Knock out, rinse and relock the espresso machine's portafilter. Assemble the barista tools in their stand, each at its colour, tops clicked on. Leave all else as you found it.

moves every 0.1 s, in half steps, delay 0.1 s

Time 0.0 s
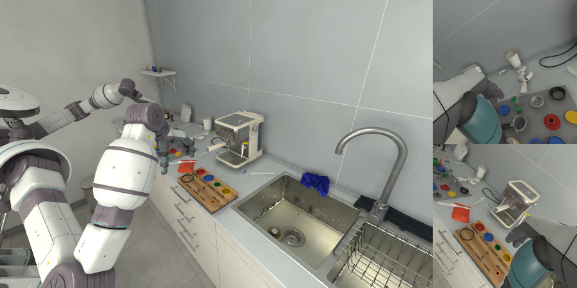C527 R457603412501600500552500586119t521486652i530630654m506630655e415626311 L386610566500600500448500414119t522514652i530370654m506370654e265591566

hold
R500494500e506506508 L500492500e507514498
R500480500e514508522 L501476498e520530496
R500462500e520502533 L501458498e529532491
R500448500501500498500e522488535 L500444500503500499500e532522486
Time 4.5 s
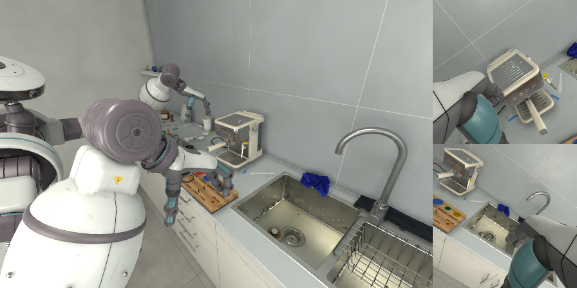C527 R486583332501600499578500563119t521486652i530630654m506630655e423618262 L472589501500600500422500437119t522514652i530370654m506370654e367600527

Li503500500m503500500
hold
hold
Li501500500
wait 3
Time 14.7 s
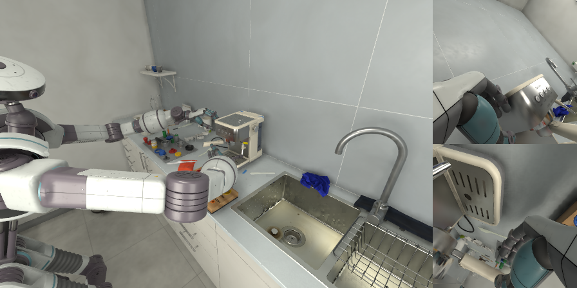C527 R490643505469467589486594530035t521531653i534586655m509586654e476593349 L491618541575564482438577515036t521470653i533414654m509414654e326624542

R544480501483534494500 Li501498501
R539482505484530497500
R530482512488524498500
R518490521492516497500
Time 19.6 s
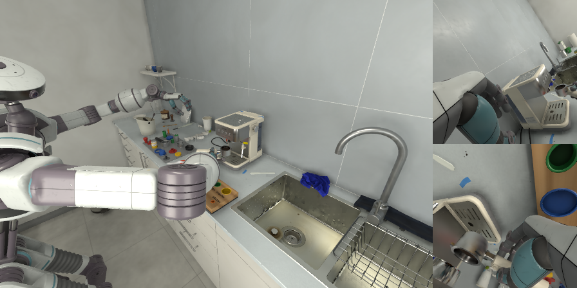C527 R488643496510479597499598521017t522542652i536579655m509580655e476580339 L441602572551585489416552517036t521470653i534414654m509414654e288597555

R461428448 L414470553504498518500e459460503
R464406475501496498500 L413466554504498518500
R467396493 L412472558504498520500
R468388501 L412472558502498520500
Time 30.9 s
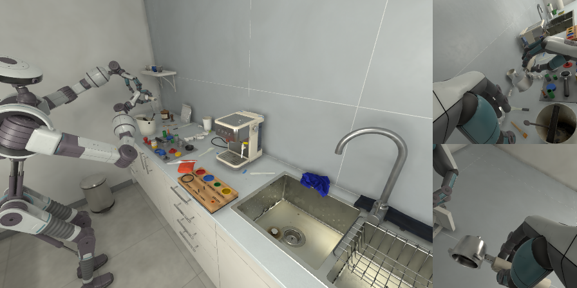C527 R360603648567533566529406517017t520540653i532576654m509578654e352651510 L318586691517599497403517516036t521470653i534414654m509414654e197579645

R458796462t509543481e443602404
R484580490e481528474
R524322523t504541481i497472488m499480489e534442554
R543184540t495540481i498469487m499485492e561386600
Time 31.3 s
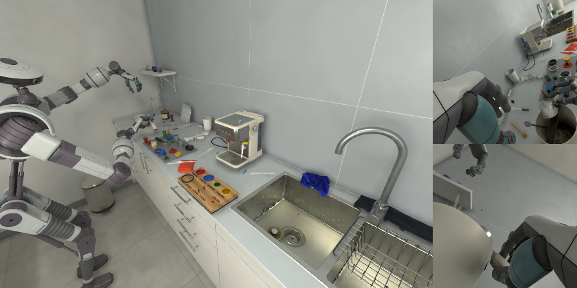C527 R356638643566532568530406515016t527540653i532578655m509574652e343671492 L318586690517599497403517516036t521470653i534414654m509414654e197579645

R539210533t500542481i497473489e552378599
R522324516497498501500
R509428505t504543480i496477490m499481491
hold
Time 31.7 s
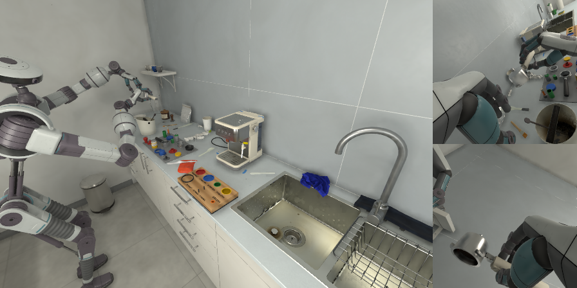C527 R362590649566534567531406518016t521539653i531576654m508576652e354649510 L318586691517599497403517516036t521470653i534414654m509414654e197579645

hold
hold
hold
hold
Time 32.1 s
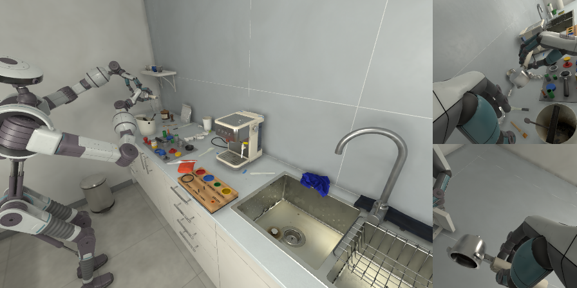C527 R363590649566534567530406518016t521539653i533575654m510577652e354649510 L318586691517599497403517516036t521470653i534414654m509414654e197579645

hold
R483616483499506491500e483554458
R462736470497510484500e461600418
R448836461496508486500e439628396
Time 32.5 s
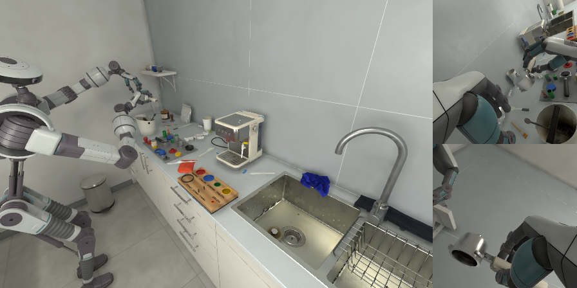C527 R361604647568532565527405518016t521539653i533575654m510577652e353652508 L318586691517599497403517516036t521470653i534414654m509414654e197579645

R451794464e442596418
R485580488e483526477
R526324524t499541481i496471488m497483492e533444550
R545184541t491538482i497468487m498486493e561388593
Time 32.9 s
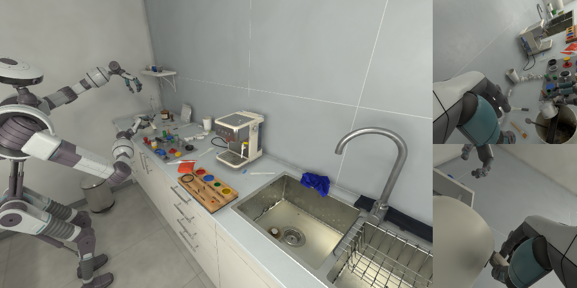C527 R356639643572528564523404516015t527541653i533578655m510575652e344670493 L318586691517599497403517516036t521470653i534414654m509414654e197579645

R541206533t502542481i497476490m498481491e552382594
R523318519497498501500e530422561
R509424505e513466524
hold
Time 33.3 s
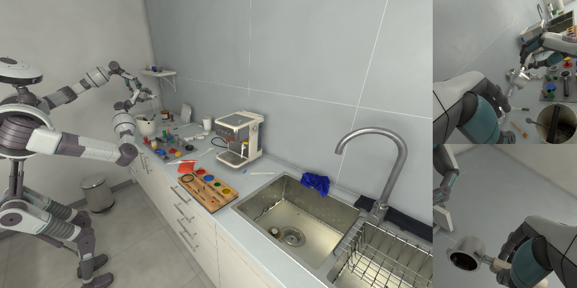C527 R362590649571530564523405519016t520540653i531574654m509577653e354649511 L318586691517599497403517516036t521470653i534414654m509414654e197579645

hold
hold
hold
hold
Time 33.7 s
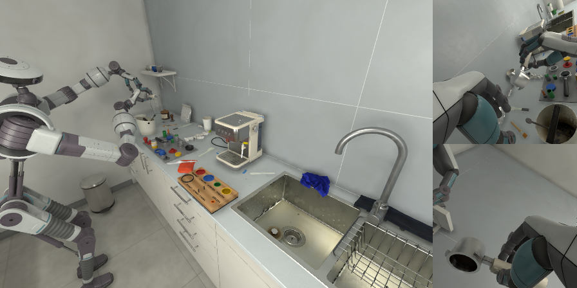C527 R363590649571530564523404519016t520540653i531574654m509577653e354649511 L318586691517599497403517516036t521470653i534414654m509414654e197579645

hold
hold
hold
hold
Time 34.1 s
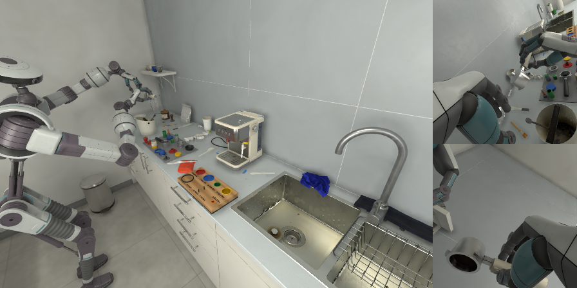C527 R363590649571529564523404519016t520540653i531574654m509577653e354649511 L318586691517599497403517516036t521470653i534414654m509414654e197579645

R498502495518498490500
R490526486531494479500
R474638476525494483500t506543480i499478491e487570434
R460752469e461596417
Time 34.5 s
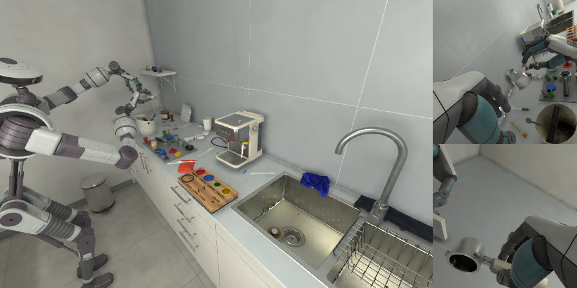C527 R361593647572515568514401507016t520540653i531574654m509577653e354652507 L318586691517599497403517516036t521470653i534414654m509414654e197579645

R449836463503500499500e437610414
R449806463i496481492e433586436
R484580490e480522485
R526326524t498540481i495473488m498485492e534452535
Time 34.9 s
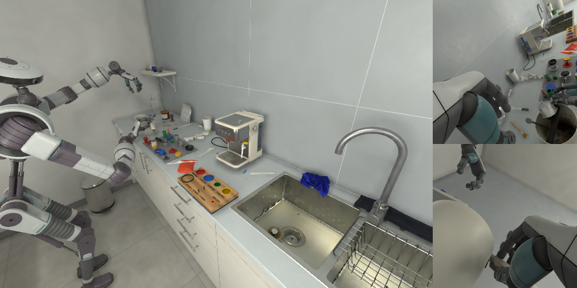C527 R352651640571511569512401503000t527554649i534572653m509572652e344671492 L318586691517599497403517516036t521470653i534414654m509414654e197579645

R553168542t502525487i497481493m499493498e567400576
R545190535e557394586
R527302520t498484507i499503502m502510507e535428559
R508418507t498486507i499500501m502507506
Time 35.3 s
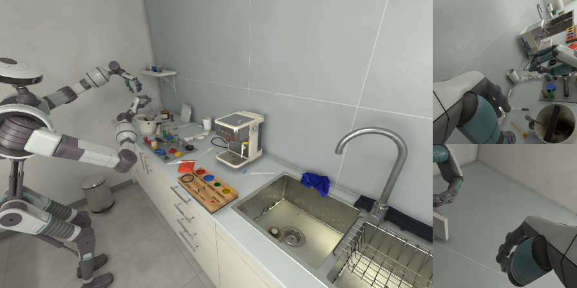C527 R361594647572512569513401504000t524563646i535569653m507562648e353656504 L318586691517599497403517516036t521470653i534414654m509414654e197579645

Rt498489506i499497501m502505505
R502500501501500498500t498497503m501499502
Ri500495500m500497501
Rt500504499i499497499m500498500
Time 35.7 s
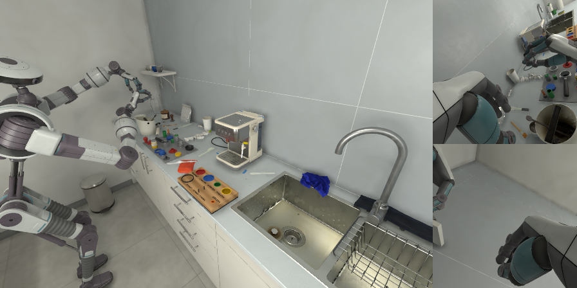C527 R361590647571512569513401505000t521551653i534567655m509567654e354652507 L318586691517599497403517516036t521470653i534414654m509414654e197579645

Rt503523491i497488496m499490495
Rt505537481i495481492m498482490
R500500500t504532485i496484493m498485492
Rt503523490i498488495m499490495
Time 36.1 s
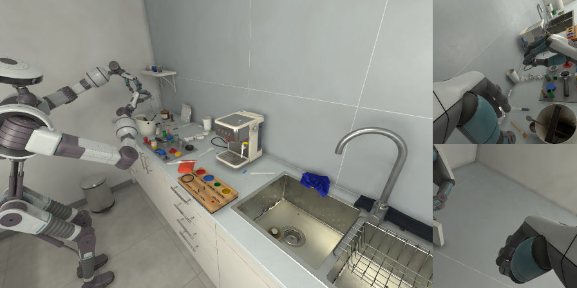C527 R361590647571512569512401505000t520556652i532564654m507564653e355652507 L318586691517599497403517516036t521470653i534414654m509414654e197579645

Rt503516493i500492496m501494497 B504503500
Rt501509496i500496498m500498499 B511509501
Rt501501499i499500500m500501500 B521518501
Rt500498500i500501501m500502501 B529525502
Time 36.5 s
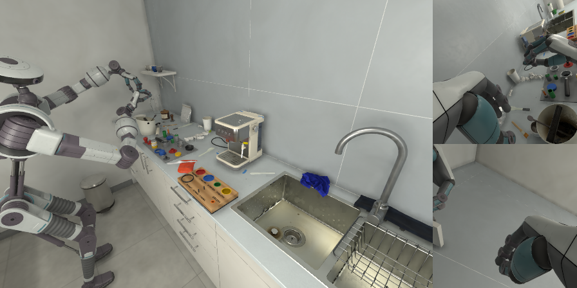C527 R362589649571512569512401504000t521555652i534564654m508565654e355652509 L318585693517599498403517516036t521470653i534414654m509414654e197579647

B536531502
B539533502
B540534502
B537531502
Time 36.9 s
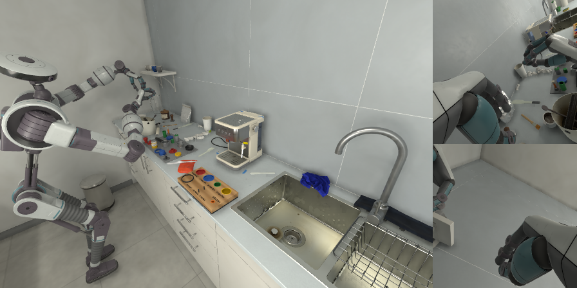C527 R365590671571512569512401505000t521553652i535565655m508566654e358652527 L321586714517599497403517515036t521470653i534414654m509414654e200579664

B532527502
B524521501
Rt500501500m501500500 B516514501
Ri499499500m501499500
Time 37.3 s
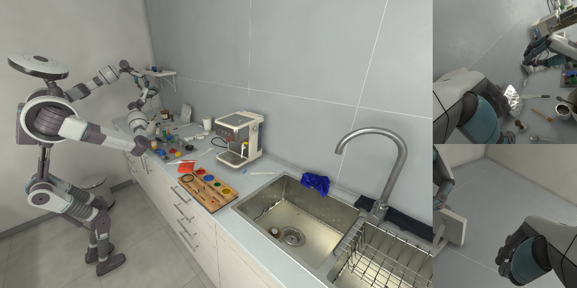C527 R367591688571513570512401505000t521553652i535565655m508566654e362652545 L323587731517599497403517515036t521470653i534414654m509414654e203579681

hold
Rt500502500i499498499
hold
hold
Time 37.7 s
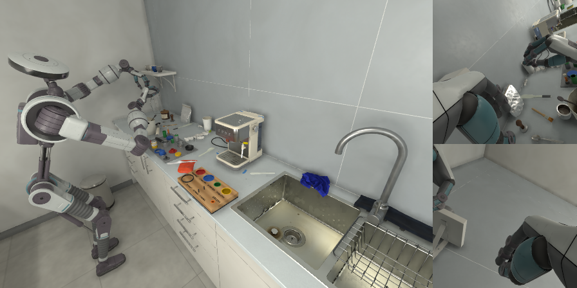C527 R367589687571512570512401504000t521553653i534565655m509566655e362652547 L323585730517599498403517515036t521470653i534414654m509414654e203579683

hold
hold
hold
hold
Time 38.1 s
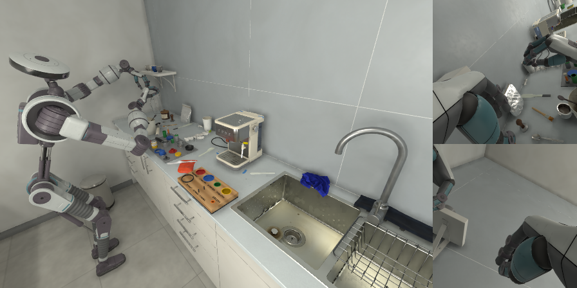C527 R367590688571512570512401505000t521553653i534565655m509566655e362652547 L323586731517599497403517515036t521470653i534414654m509414654e203579683

Rm500499499
hold
Lt500502500i500499500m500498500
R505506491486500487500t499498500i500501500m500502500 L506512496497502501500t500505500i500495500m500495500
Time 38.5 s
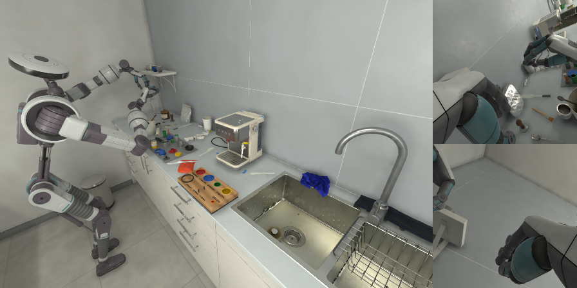C527 R367590688571512570512401505000t521553653i534565655m509566654e362652547 L323586731517599498403517515036t521470653i534414654m509414654e203579683

R510512472464500469500t499487501i500511501m500512501e564478450 L516528484497504503500t500508500i500492500m500492500
R517516457450500455500t499476501i502519501m500517500e593458427 L528542476495506502500t500510500i500490500m500490500
R520518454444498449500t500475500i500519500m500521500e602440421 L531546473495508502500t500511500i500489500m500489500
R520520456444496447500i499515499e602426421 L530546474495508502500t500512500i500489500m500489500
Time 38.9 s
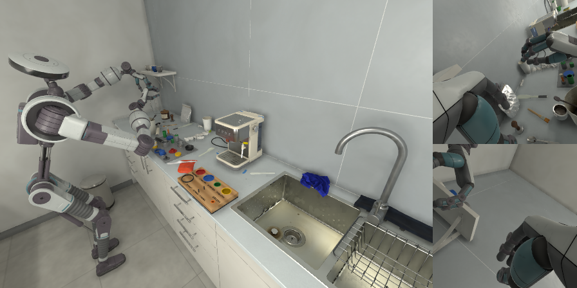C527 R369592682574513566490405530021t520537654i535579656m509579654e372648539 L326592727516599494403516517055t521479653i534404654m509404654e204581683

R517524457447496445500e598414420 L525548477494508504500t500512500i500489500m500489500
R517524457450494442500t501498500e593404420 L525546477494508504500t500511500i500490500m500490500
R520522456453492441500i500502500e585394420 L525546477495508502500
R520524454455488440500e577390419 L528548476494508504500
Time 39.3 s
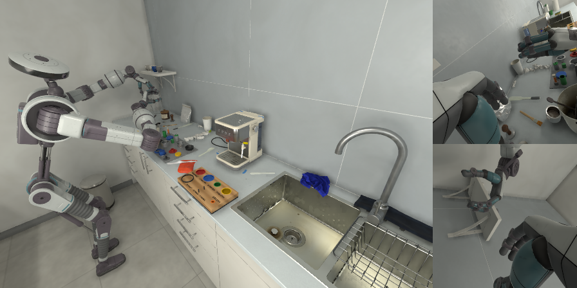C527 R373596673577506564456433559044t521526653i533589654m509590654e391632523 L332601722512599490404514522082t521493653i534391654m509391654e208584684

R521522452460486437500e566384419 L528544476494508504500
R521524452463484436500e556386420 L528546476494508504500
R523524453465484435500e546390423 L528548476495508502500
R525524454471480433500e536398426 L527546478495508502500
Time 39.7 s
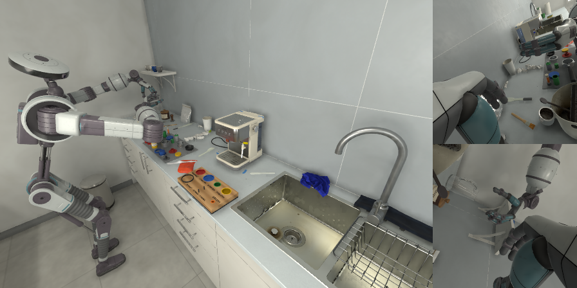C527 R376600664570491571430477567044t521526653i534590655m509590654e405610507 L337611717509599485405513527086t521495653i534389654m509389654e213587684

R525526454475478432500e528406425 L525548477495506502500
R527524452477474433500 L528546476495506502500
R527522452481472432500 L528544476495508502500
R527524452485470433500 L526546475494508504500
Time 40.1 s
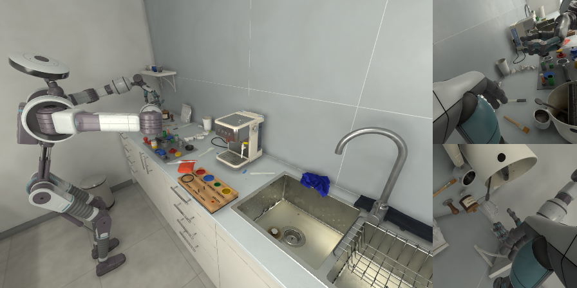C527 R380604655550474583420524555044t521526653i534590655m509590654e410592492 L342620712506598482406512532086t521495653i534389654m509389654e217591684

R527524454489468435500 L528546476494508504500
R527520459492466438500 L524542479494508504500
R526520462496468444500e486588444 L522540480495508502500
R527518465499468447500 L520536479495506502500
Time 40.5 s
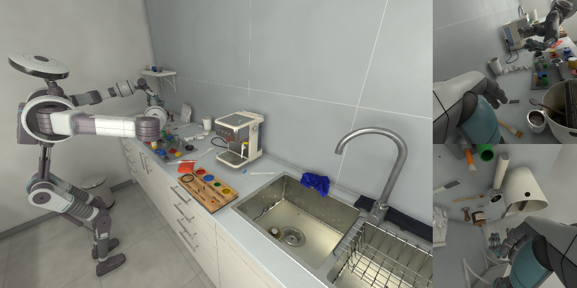C527 R383608646516466592430563535044t521526653i534590655m509590654e410595478 L347630707502597477408511537086t521495653i534389654m509389654e224595684

R525516464504464446500 L520536479494506504500e528508499
R526518461507458443500e478576479 L522538478494508504500
R529520459510454442500e482558492 L523540476492510504500
R530518462513452443500e490536505 L523540476492512504500
